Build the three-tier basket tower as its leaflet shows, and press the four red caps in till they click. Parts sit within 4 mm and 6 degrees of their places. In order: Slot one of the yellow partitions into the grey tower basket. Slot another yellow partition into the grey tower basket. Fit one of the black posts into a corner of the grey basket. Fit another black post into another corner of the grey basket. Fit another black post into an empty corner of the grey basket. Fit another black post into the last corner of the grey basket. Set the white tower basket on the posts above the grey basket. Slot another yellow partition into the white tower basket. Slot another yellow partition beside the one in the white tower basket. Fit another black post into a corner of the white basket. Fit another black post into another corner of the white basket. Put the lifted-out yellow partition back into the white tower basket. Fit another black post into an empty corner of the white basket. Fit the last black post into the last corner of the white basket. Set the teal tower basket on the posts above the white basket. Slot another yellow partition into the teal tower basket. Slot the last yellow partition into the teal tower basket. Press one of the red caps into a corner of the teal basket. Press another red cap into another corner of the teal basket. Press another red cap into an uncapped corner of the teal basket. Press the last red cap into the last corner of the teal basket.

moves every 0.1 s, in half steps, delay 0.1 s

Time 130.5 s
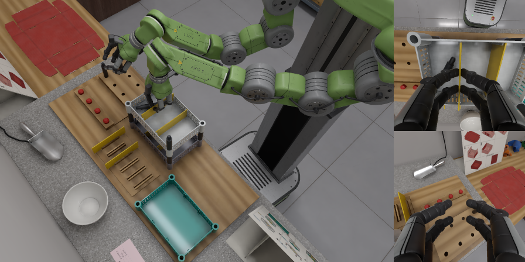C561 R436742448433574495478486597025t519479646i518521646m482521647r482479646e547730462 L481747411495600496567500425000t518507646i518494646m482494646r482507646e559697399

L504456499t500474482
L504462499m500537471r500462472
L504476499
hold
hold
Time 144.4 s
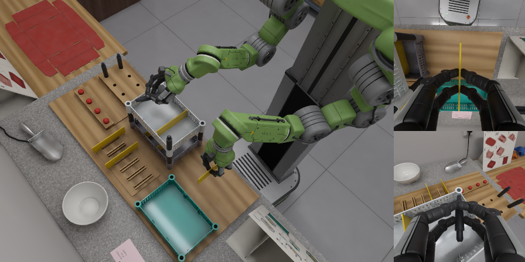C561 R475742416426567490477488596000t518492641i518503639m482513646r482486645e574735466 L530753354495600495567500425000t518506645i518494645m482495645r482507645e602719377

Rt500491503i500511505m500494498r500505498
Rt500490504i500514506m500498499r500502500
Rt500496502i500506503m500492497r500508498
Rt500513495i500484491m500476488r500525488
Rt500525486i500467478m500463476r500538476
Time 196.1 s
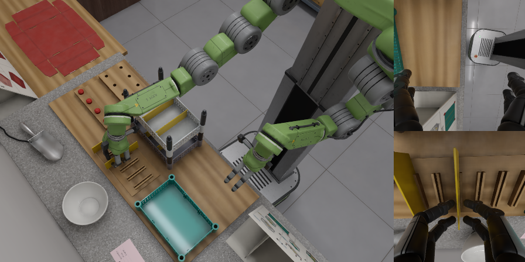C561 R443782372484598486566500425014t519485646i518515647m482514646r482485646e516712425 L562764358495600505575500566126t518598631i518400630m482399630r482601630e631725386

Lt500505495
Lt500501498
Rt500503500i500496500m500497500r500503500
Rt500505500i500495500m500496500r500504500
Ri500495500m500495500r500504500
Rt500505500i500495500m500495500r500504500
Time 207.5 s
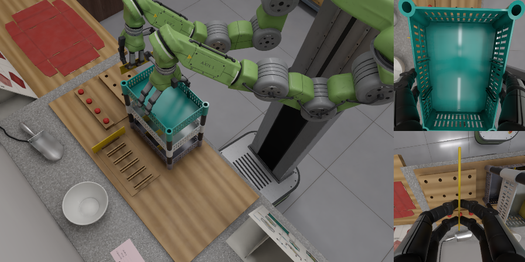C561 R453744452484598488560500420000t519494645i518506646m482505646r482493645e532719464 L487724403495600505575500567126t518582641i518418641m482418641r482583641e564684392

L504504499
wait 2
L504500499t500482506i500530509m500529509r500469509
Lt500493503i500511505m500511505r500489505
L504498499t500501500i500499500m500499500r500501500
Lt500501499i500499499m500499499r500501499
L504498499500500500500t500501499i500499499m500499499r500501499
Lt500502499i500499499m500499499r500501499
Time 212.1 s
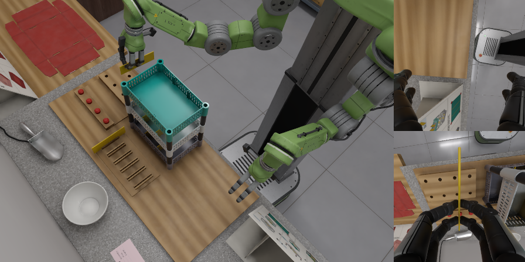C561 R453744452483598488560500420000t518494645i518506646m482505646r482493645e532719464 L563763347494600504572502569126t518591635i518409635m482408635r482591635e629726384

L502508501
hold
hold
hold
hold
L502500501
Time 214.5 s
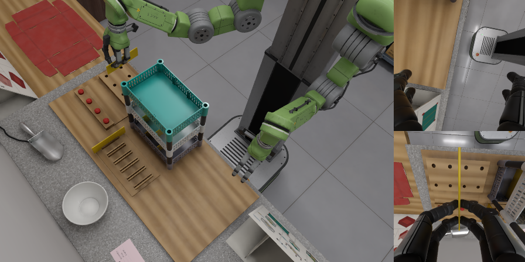C561 R437744453486598485574500433000t518494645i518506646m482505646r482493645e510719481 L565764372494600504558500582126t518591635i518409635m482408635r482591635e620726423

B488441545
B487439547
B487438548
B487437548
B487436549
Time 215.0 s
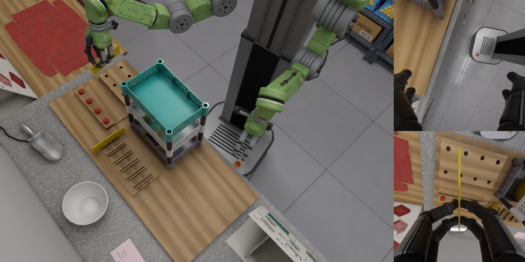C561 R422744451489598482585500447000t518494645i518506646m482505646r482493645e489719492 L563764394494600503542500591126t518591635i518409635m482408635r482591635e608726454

B487436549
B487436549
B487437548
B487439547
B488441545
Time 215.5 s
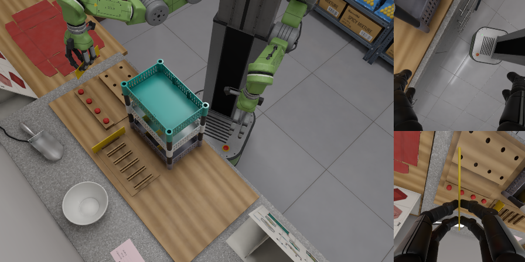C561 R406744446493598480594500465000t518494645i518506646m482505646r482493645e465719499 L555764418493600502523500597126t518591635i518409635m482408635r482591635e589726484

Rt501527483m500461469r500539470 B488444543
B488447541
B489450538
B490453535
B491458532
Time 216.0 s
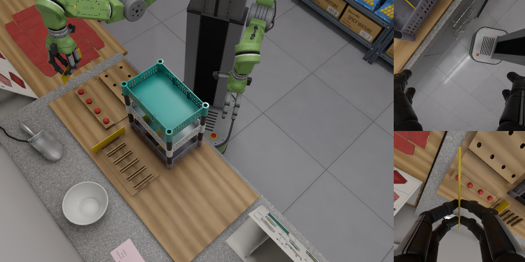C561 R395744441495598480598500479000t519494645i518506646m482505646r482493645e446719501 L547764434493600501509500600126t518591635i518409635m482408635r482591635e570726505

B492463529
B493467525
B494472521
B495478518
B496483513
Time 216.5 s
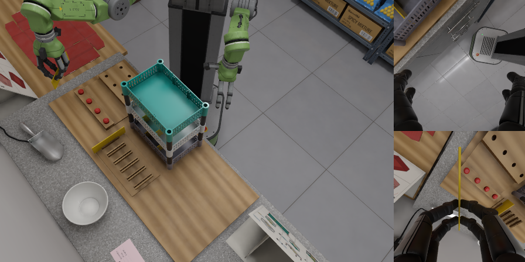C561 R388744436497598479599500488000t519494645i518506646m482505646r482493645e434719501 L540764444493600500500500600126t518591635i518409635m482408635r482591635e557726516

B497488509
B498494505
hold
hold
hold
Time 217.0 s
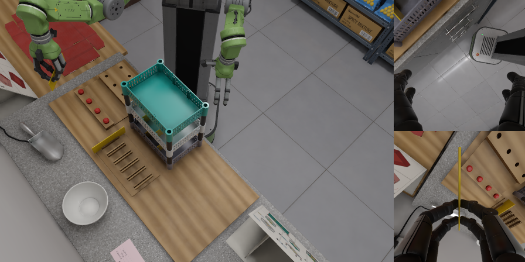C561 R387744435498598479600500491000t519494645i518506646m482505646r482493645e431719501 L538764446493600500497500600126t518591635i518409635m482408635r482591635e555726518

hold
hold
R501496502
R509476500500506500500
R524456496497512499500
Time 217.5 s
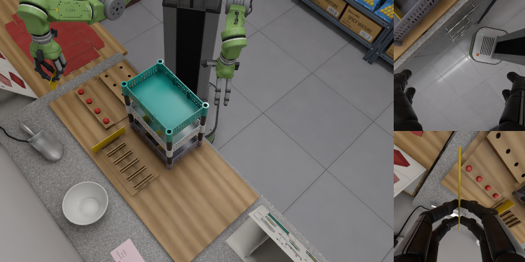C561 R388743434498598479600500490000t519494645i518506646m482505646r482493645e431718501 L538764446493600500497500600126t518591635i518409635m482408635r482591635e555726518

R553450485495516498500
R578450478495516498500
R590454475495516498500
R591456473494518496500
R589456473493516494500
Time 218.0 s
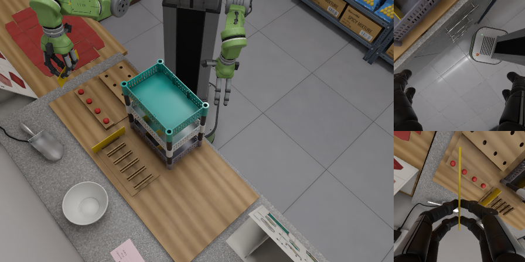C561 R405731429496597475597498475000t519494645i518506646m482505646r482493645e439714500 L538764446493600500497500600126t518591635i518409635m482408635r482591635e555726518

R589456473494516496500
R589456473494516496500
R592456474494516496500e535468495 Le499502498
R592456474493516494500
R590456475491516495500
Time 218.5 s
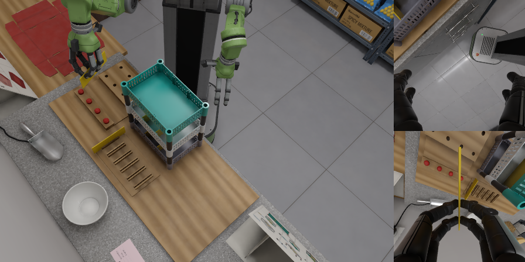C561 R429719421494595470592493460000t519494645i518506646m482505646r482493645e449706498 L538764446493600500497500600126t518591635i518409635m482408635r482591635e555726518

R589458473492516497500
R589456473494516496500
R589456473494516496500
R589456473491516495500
R590456475491516495500
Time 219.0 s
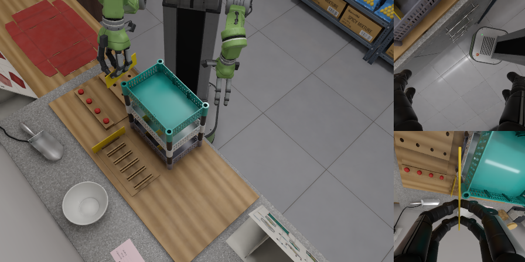C561 R454707413492593465584488447000t519494645i518506646m482505646r482493645e459699491 L538764446493600500497500600126t518591635i518409635m482408635r482591635e555726518

R588462476494516496500
R580484477504520498500
R565510480515522500500
R540532487522520501500
R516542493522516501500
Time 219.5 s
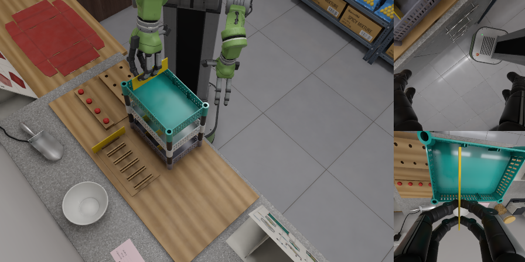C561 R475704406486595472572490431000t519494645i518506646m482505646r482493645e469689484 L539764446493600500497500600126t518591635i518409635m482408635r482591635e555726518

R504540498518512501500
R497526503513508499500
R496512506
R498502505502500499500
R500498504500500500500
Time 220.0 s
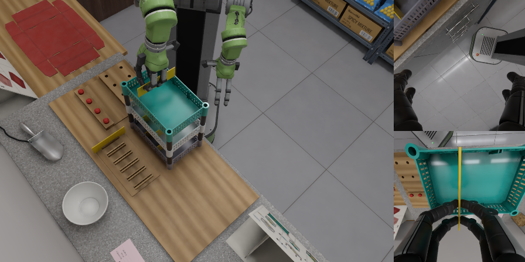C561 R476712406484598486566500425000t519494645i518506646m482505646r482493645e470686481 L538764446493600500497500600126t518591635i518409635m482408635r482591635e555726519

R499498503
hold
R500500500499496498500
R500500500497492499500
hold
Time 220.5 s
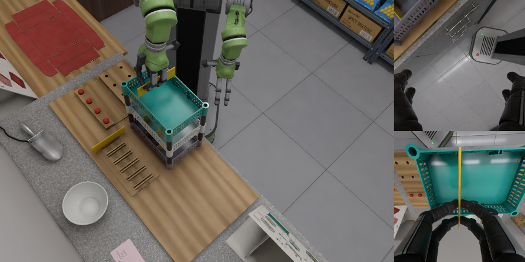C561 R476712405485598485568499427000t519494645i518506646m482505646r482493645e470687481 L539764446493600500497500600126t518591635i518409635m482408635r482591635e555726518

R500500504500498500500
hold
R499502503
R499504503
R499508503
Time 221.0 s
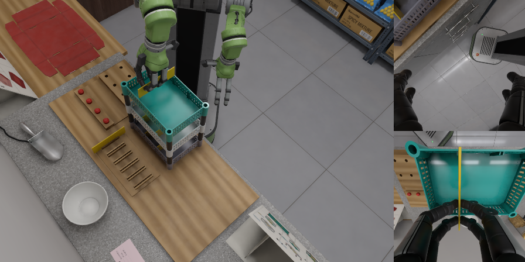C561 R476712405485598485569499428000t519494645i518506646m482505646r482493645e470688481 L539764446493600500497500600126t518591635i518409635m482408635r482591635e555726518

R499508503
R499508503
hold
R499500503
hold
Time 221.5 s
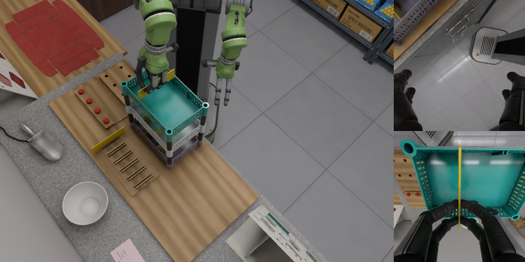C561 R476714405485598485569499427000t519494645i518506646m482505646r482493645e470689481 L539764446493600500497500600126t518591635i518409635m482408635r482591635e555726518

hold
Rt499527483
hold
R497500503
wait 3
R499506503
R499516503
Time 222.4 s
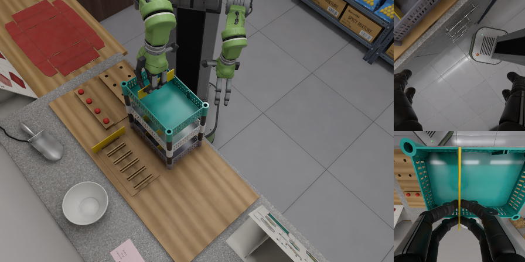C561 R476715405485598485569499427000t518494645i518506646m482505646r482493645e469690481 L539764446493600500497500600126t518591635i518409635m482408635r482591635e555726518

R499524503
R499526503
R499526503
R500524504
R499518503
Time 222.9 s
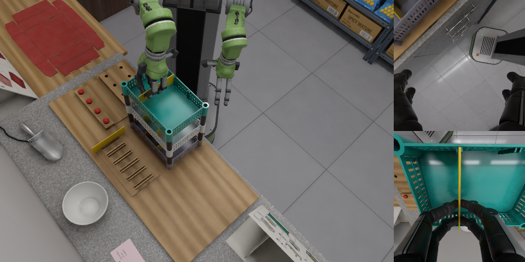C561 R476723405485598485569499427000t518494645i518506646m482505646r482493645e469696482 L539764446493600500497500600126t518591635i518409635m482408635r482591635e555726518

R499514503
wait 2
R499500503
hold
Rt500521488i500470482m500469478r500531480
Rt500507497i500489495m500488494r500512495
R499498503t500499500i500501500m500501500r500500501
Rt500499500r500499500
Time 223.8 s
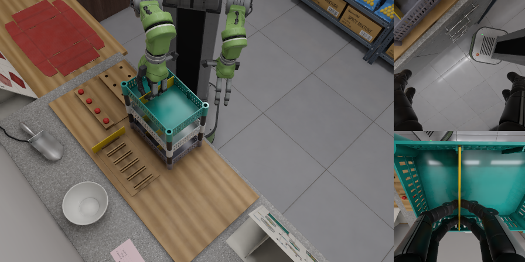C561 R476724405485598485569499427001t518492646i518509647m482508646r482491646e469698482 L539764446493600500497500600126t518591635i518409635m482408635r482591635e555726518

Rt500498500i500501500m500501500r500499500
Rt500498499i500501499m500501499r500498499
Rt500495500i500506500m500506500r500495500
Rt500495500i500507500m500507500r500493500
Rt500496501i500505501r500495501
Ri500502500r500498500
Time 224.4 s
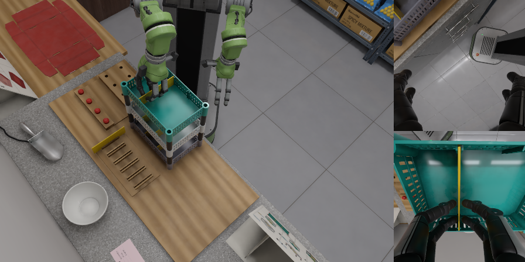C561 R476724405485598485569499427013t518486646i518515647m482514646r482485646e469698482 L539764446493600500497500600126t518591635i518409635m482408635r482591635e555726518

hold
hold
R499492503e499486503
R499468503e497460503
R492446501e495440498
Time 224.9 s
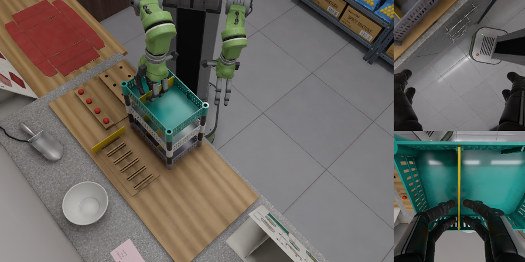C561 R475719405485598485569499427013t518485646i518515646m482515646r482485646e469694482 L539764446493600500497500600126t518591635i518409635m482408635r482591635e555726518

R465442491503500497500
R437452478505500496500
R414482469505502496500
R401512465505502496500
R399528464503500497500
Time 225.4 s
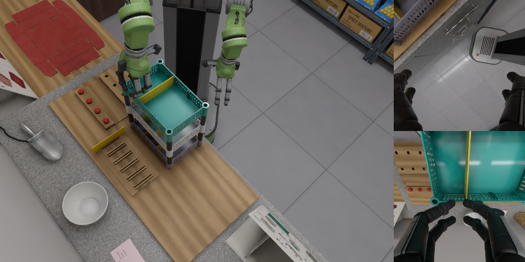C561 R458714399489599489568500427013t518485646i518515646m482515646r482485646e461684475 L539764446493600500497500600126t518591635i518409635m482408635r482591635e555726518

R401532465500500496500
R407542467502502495500
R414556470503502497500
R428572475501500497500e460532474
R441586480501500497500e468534483
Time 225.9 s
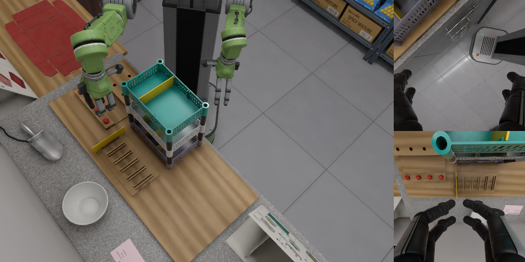C561 R434728389493600493568500426013t518485646i518515646m482515646r482485646e448689466 L538764446493600500497500600126t518591635i518409635m482408635r482591635e555726519

R456598485503500497500
R472602491502502495500
R487608495500502496500
R498610501501500497500
R502608504501500497500
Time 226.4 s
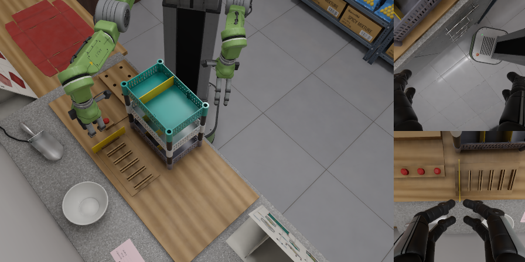C561 R427759386497600498567500426013t518485646i518515646m482515646r482485646e444701464 L538764446493600500497500600126t518591635i518409635m482408635r482591635e555726519

R502600504
R503580503499502498500
R503554501
R503528501500500500500
hold
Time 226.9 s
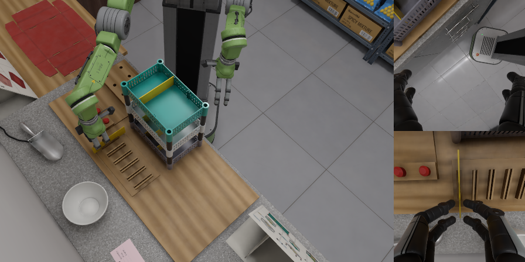C561 R427775386499600499566501425013t518485646i518515646m482515646r482485646e443706463 L538764446493600500497500600126t518591635i518409635m482408635r482591635e555726519

hold
hold
hold
hold
R502498504
hold
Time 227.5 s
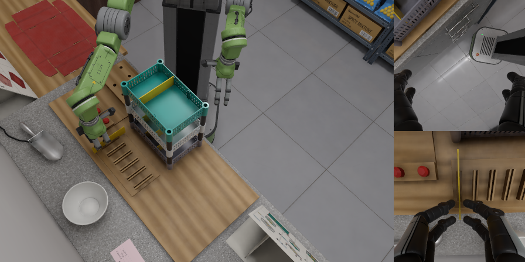C561 R427775386498600499566500425013t518485646i518515646m482515646r482485646e443706463 L538764446493600500497500600126t518591635i518409635m482408635r482591635e555726518

hold
hold
R502512504
R503528503
R502532504
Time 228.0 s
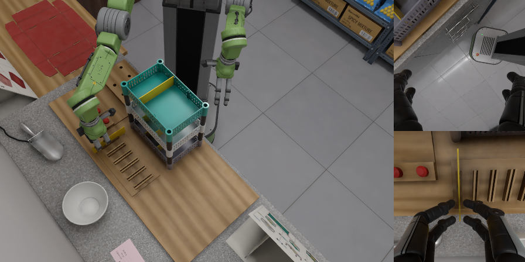C561 R427778386498600499566501425013t518485646i518515646m482515646r482485646e443707463 L538764446493600500497500600126t518591635i518409635m482408635r482591635e555726519

R501524502
R502512504
R502502504
hold
hold
Rt500503500i500498500m500498500r500501500
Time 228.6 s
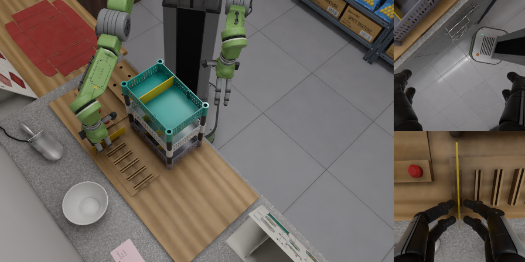C561 R427782386498600499566500425013t518485646i518515646m482515646r482485646e443707462 L538764446493600500497500600126t518591635i518409635m482408635r482591635e555726519

Rt500505500i500495500m500496500r500504500
Rt500505500
Rt500505500i500495500m500496500
Rt500505500i500495500m500496500r500504500
Rt500505500i500495500m500496500
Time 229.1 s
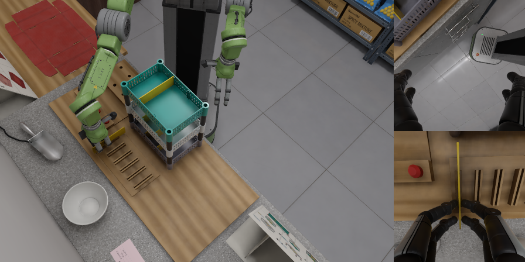C561 R427782386498600499566500425001t518492647i518509647m482510646r482489646e443707462 L538764446493600500497500600126t518591635i518409635m482408635r482591635e555726518

Rt500500499i500500499m500496501r500504501
Rt500499499i500500499m500501500r500504500
Rr500504500
Rt500508497i500490496m500490495r500508496
Rt500519491i500474486m500473485r500523486
